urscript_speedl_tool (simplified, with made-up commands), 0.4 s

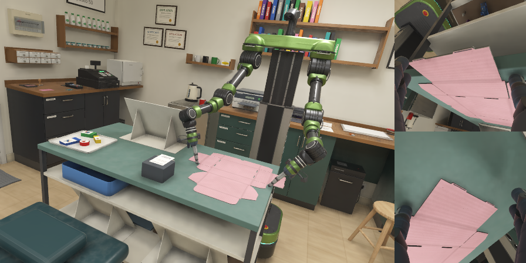R 44 543 1338, 16 93 34, -32 -28 91, 126, tips 0 -75 146, 12 74 147, -12 74 147. L 499 552 1138, -17 85 50, -82 17 -55, 126, tips 0 75 145, 12 -74 147, -12 -74 147. Base. Camera 1439, 4 29 96, 99 -12 0

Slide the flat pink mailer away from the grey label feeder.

right: speedl(in_tool([0.001, -0.001, 0.001, 0.01, 0.00, -0.01]), a=5)
right: rq_move(0)
right: set_thumb([0.000, 0.000, 0.000])
right: set_index([0.000, 0.000, 0.000])
right: set_middle([0.000, 0.000, 0.000])
left: speedl(in_tool([0.000, 0.000, 0.000, 0.00, 0.00, 0.00]), a=5)
left: rq_move(0)
left: set_thumb([0.000, 0.000, 0.000])
left: set_index([0.000, 0.000, 0.000])
left: set_middle([0.000, 0.000, 0.000])
set_base([-0.001, 0.000, 0.000])
